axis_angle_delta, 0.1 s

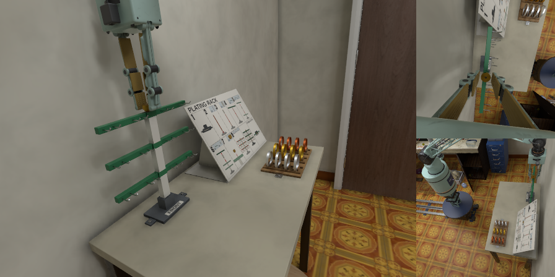R 1056 -83 330, 0 0 -100, -100 3 0, 39. Camera 622 302 404, 53 -78 -33, -84 -53 -10

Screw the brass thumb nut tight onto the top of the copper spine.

position: -0.1 -0.1 0.0; rotation: 0.00 0.00 1.00 20.0
